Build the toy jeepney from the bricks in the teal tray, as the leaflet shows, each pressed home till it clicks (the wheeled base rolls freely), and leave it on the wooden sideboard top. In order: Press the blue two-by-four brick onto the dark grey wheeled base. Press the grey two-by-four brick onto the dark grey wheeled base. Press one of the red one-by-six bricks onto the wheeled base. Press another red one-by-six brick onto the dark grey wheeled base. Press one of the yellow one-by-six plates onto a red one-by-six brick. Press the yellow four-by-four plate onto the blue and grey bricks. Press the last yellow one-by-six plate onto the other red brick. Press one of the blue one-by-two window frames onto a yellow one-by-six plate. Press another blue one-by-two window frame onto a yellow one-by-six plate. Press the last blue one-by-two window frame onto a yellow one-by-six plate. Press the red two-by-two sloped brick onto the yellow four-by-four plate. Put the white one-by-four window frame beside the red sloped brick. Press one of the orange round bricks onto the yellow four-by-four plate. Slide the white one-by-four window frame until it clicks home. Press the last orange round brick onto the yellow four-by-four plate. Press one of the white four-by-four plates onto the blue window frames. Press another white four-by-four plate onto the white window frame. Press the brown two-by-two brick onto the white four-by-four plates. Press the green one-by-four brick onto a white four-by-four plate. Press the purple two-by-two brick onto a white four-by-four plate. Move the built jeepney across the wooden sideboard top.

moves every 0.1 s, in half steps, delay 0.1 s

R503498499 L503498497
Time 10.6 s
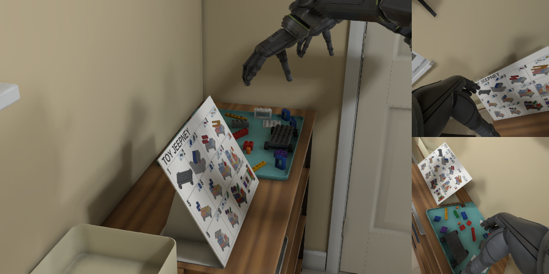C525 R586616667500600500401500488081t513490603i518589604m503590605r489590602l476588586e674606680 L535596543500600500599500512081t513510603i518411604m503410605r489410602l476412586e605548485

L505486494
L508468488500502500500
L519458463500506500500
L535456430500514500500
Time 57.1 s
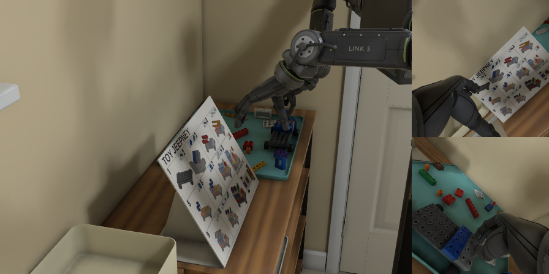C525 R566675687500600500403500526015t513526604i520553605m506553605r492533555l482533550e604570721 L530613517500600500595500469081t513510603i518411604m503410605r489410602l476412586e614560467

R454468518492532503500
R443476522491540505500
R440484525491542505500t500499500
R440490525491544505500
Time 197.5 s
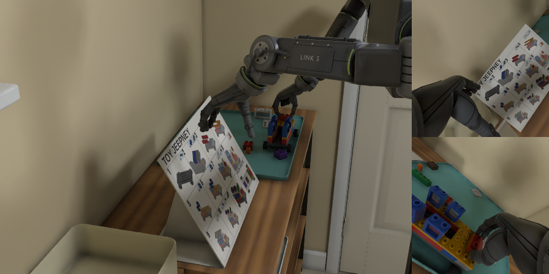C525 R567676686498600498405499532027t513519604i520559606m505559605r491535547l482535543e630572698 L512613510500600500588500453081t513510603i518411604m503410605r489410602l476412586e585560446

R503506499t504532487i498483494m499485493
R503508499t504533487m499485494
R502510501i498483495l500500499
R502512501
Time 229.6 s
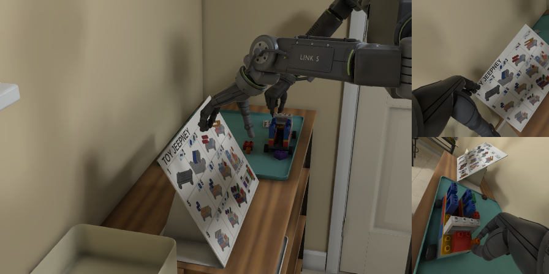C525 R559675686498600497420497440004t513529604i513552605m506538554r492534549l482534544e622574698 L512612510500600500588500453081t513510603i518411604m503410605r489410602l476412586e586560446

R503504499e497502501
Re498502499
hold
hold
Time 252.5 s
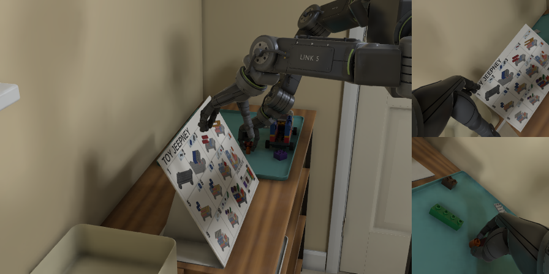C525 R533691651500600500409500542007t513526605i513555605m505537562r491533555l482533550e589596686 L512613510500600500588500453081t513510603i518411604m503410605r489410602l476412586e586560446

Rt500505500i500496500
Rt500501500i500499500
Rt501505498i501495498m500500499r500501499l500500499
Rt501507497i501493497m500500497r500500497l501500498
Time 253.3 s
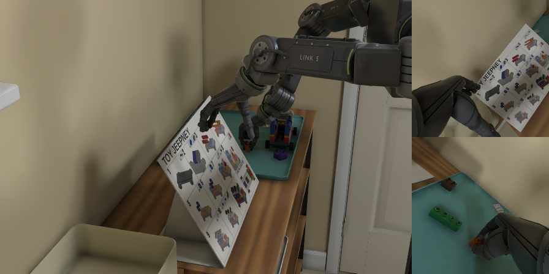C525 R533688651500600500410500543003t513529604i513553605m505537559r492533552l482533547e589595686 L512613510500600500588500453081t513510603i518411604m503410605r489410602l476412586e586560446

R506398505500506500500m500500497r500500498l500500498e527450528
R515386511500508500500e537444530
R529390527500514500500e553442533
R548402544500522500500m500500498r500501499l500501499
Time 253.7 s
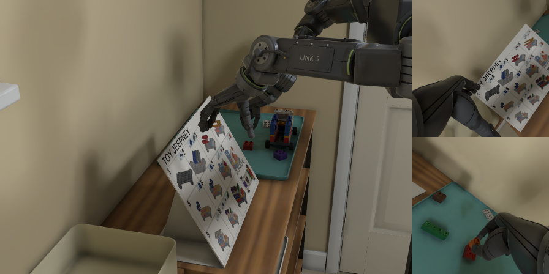C525 R534670653500600500411500546003t513529604i513552605m505537556r492533550l482533545e594587691 L512613510500600500588500453081t513510603i518411604m503410605r489410602l476412586e586560446

R564424561500528500500
R578448574500534500500
R586472582501538498500
R590488586501540498500r500501499l500501499
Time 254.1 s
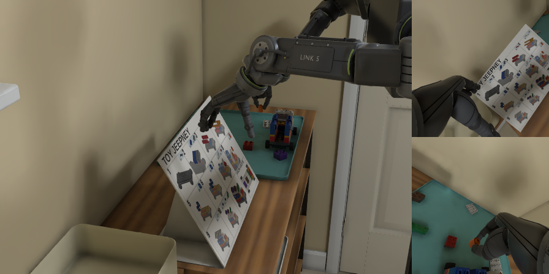C525 R545657663499600500421499561003t513529604i513552605m505537554r492534549l482534544e609578697 L512613510500600500588500453081t513510603i518411604m503410605r489410602l476412586e586560446

R592498587501540498500
R591504589500540500500
R588516585500538500500
R584534581500536500500
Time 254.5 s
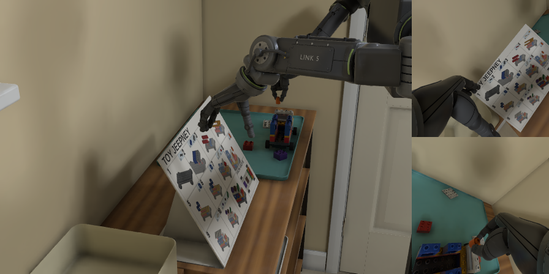C525 R562657679500600500438500578003t513529604i513552605m505537554r492535548l482535544e625572698 L512613510500600500588500453081t513510603i518411604m503410605r489410602l476412586e585560446

R571552566501530498500
R552568549501524498500
R532570530501516498500
R516560514
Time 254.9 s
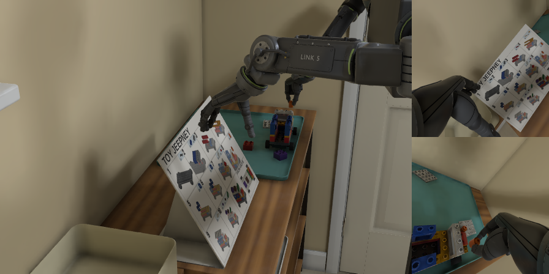C525 R573667690500600500453500588003t513529604i513552605m505537554r492535548l482535544e631570698 L512612510500600500588500453081t513510603i518411604m503410605r489410602l476412586e585560446

R506540505
hold
hold
hold
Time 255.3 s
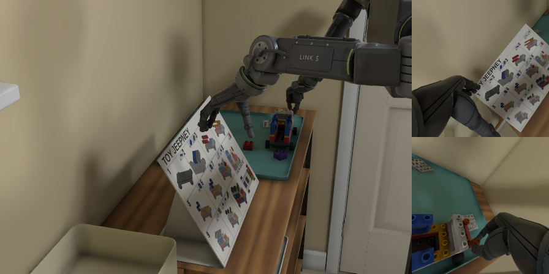C525 R574674691500600500455500589003t513529604i513552605m505537554r492535548l482535544e626573698 L512613510500600500588500453081t513510603i518411604m503410605r489410602l476412586e585560446

hold
R501500498
R501500498501500503500
R499502497503500503500
R500504496505500504500
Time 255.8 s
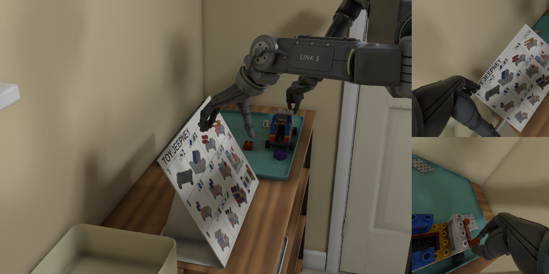C525 R574674691500600500455500589003t513529604i513552605m505537554r492535548l482535544e626573698 L512613510500600500588500453081t513510603i518411604m503410605r489410602l476412586e585560446

R500504496505500504500
R500504496505500504500
R501504498
R500504500
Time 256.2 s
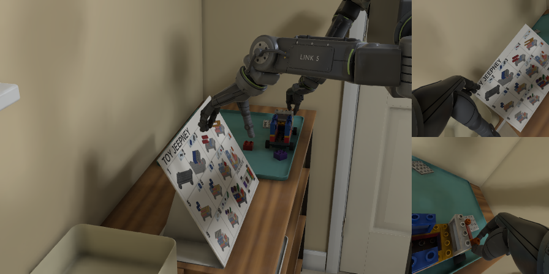C525 R574675690498600503455496589003t513529604i513552605m505537554r492535548l482535544e624574698 L512613510500600500588500453081t513510603i518411604m503410605r489410602l476412586e585560446

hold
R500502500t500507498
R503504499
R503504499
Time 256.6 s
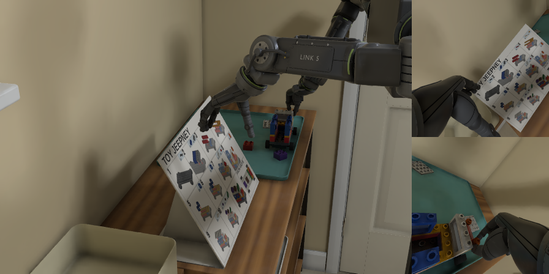C525 R574675691497600504455496589003t513529604i513552605m505537554r492535548l482535544e623575698 L512613510500600500588500453081t513510603i518411604m503410605r489410602l476412586e585560446

R503504499
hold
R500502500
hold
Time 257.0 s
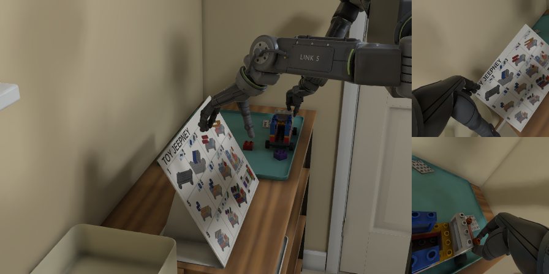C525 R574676690497600504455496589003t512529604i513552605m505537554r492535548l482535544e623575698 L512613510500600500588500453081t513510603i518411604m503410605r489410602l476412586e585560446

hold
R502504501t501513496i502486495m500500501
R502508501t502521492i504479491
R502512501t503523491i504477490m500501500r500501499
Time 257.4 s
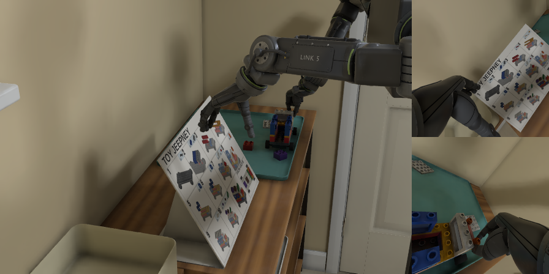C525 R574676690497600504455495589003t512529604i513552605m505537554r492535548l482535544e622575698 L512613510500600500588500453081t513510603i518411604m503410605r489410602l476412586e585560446

R500512500t503523490m500501499
Rm500501498
Rt504523490
hold
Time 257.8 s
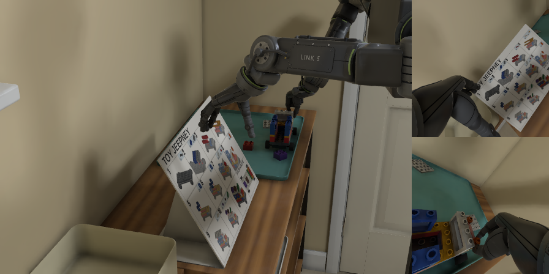C525 R574677690497600504455495589002t511530604i515551605m505538554r492536548l482535543e621576698 L512613509500600500588500453081t513510603i518411604m503410605r489410602l476412586e585560446

hold
R502502501t503512496i501488496
R500498500t501500500i500499500
R500496500t500499500i500501500
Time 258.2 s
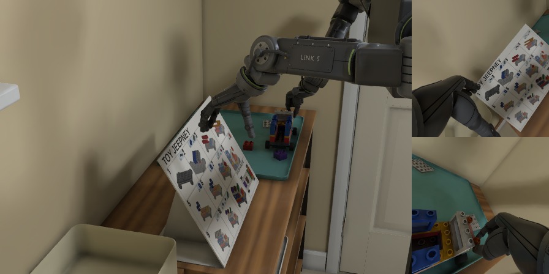C525 R574677690497600504455495589002t511530604i515551605m505538553r492536548l482535543e622576698 L512613509500600500588500453081t513510603i518411604m503410605r489410602l476412586e585560446

R500494500t500499500i500502500
R502478501t500499500i500502500
R503462499t500498500i500502500
R503448499t501492500i499506500m500499504r500500501l500500501
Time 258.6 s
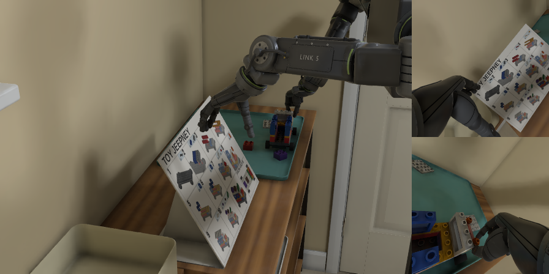C525 R573676691497600503455496589006t511527604i515554605m505538553r492536548l482535543e623575698 L512613510500600500588500453081t513510603i518411604m503410605r489410602l476412586e585560446

R503444497i498505500m500498506r500500503l500500503
R503460499t501495500m500498506r500500504l500499503e534486498 Le497500501
R503480499t501498500m500500505r500498505l501497503
Rm500500504l501498503
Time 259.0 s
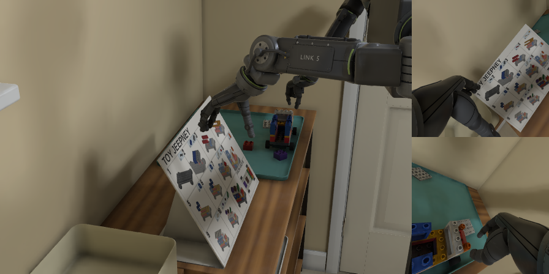C525 R574667690497600504455495589015t512520605i513559605m505536558r492536550l481534546e629571698 L512613510500600500588500453081t513510603i518411604m503410605r489410602l476412586e585560446

Rm500500502r500499503l501500503
Rm500500502
Rl500500501
Rt500497501i499504501r500500501
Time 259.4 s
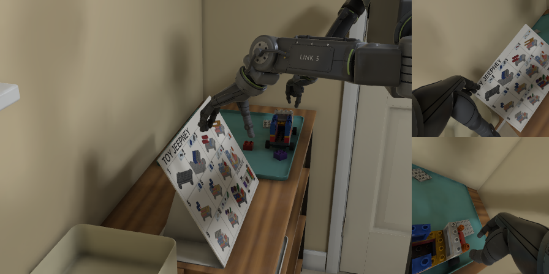C525 R574667690497600504455496589015t512520604i513559605m505536562r492534555l482533550e630571698 L512613510500600500588500453081t513510603i518411604m503410605r489410602l476412586e585560446

Rt500488501i499514501
Rt500478501i499523500
Rt500475498i500524497
Rt501481497i501516497
hold
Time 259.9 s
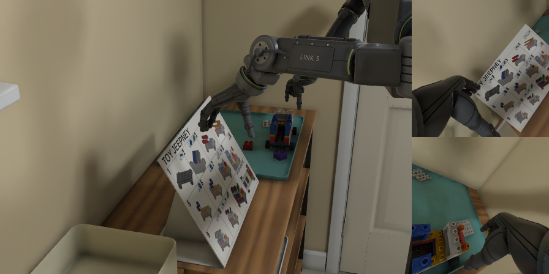C525 R574667690497600504455496589048t512499606i512582606m505536563r492534555l482532550e631571698 L512613510500600500588500453081t513510603i518411604m503410605r489410602l476412586e585560446

Rt500496499
hold
R500496500t500503501i500497501
R494478499t500508501i500492501
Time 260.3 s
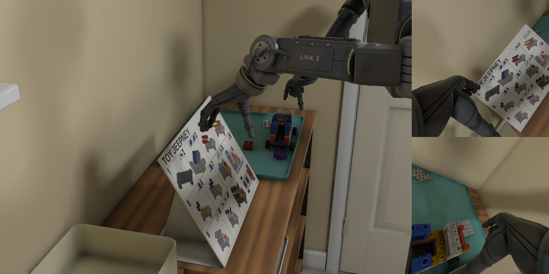C525 R574667690497600504455496589060t513490603i513589604m505536563r492534555l482532550e631571698 L512613510500600500588500453081t513510603i518411604m503410605r489410602l476412586e585560446

R480462500t500511497i500489496
R445454499499498502500t500508497i500494497
R411462496497494503500t500504495i500496494
R384474495497492503500t500503499i500498500
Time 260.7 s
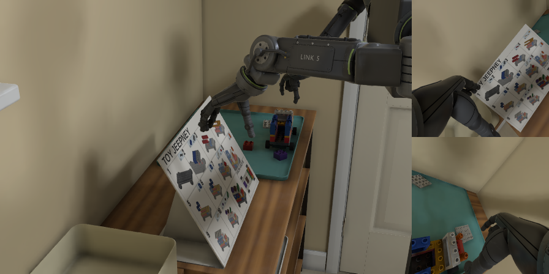C525 R568661691497600503454496589044t513501602i513578602m505536563r492534555l482532550e632570697 L512612510500600500588500453081t513510603i518411604m503410605r489410602l476412586e585560446

R370486495497492503500t500508500i500491499m500500498r500500499l500501499
R367492496497492503500t500501498i500500499m499500500r500499500l500501500
R367496496496492505500t500506498i500495499m500500499r500500499
R370496495496492505500t501511498i501490499m500500498r500500498l500500498
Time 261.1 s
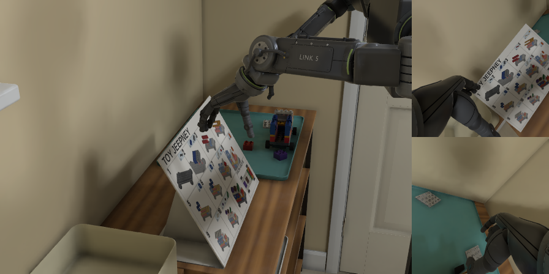C525 R544658690496600500450498587036t513506600i513573600m505536562r492534555l482533549e619574698 L512613510500600500588500453081t513510603i518411604m503410605r489410602l476412586e585560446

R368496494496494505500t500497498i500503498m500500501r500500501l500499501e401520481
R368498494497492505500i500507499m500500501r500500501l500500501e402520474
R367498496497492505500e401518467
R369502497497492505500e399518460
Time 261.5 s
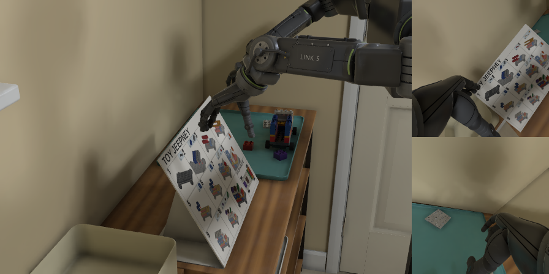C525 R521658689494600497446499584038t513505598i513574599m505536562r492534555l482533550e601578695 L512613510500600500588500453081t513510603i518411604m503410605r489410602l476412586e586560446

R369510497496494505500
R376528496497494505500
R389552497498494504500
R415584498498494504500
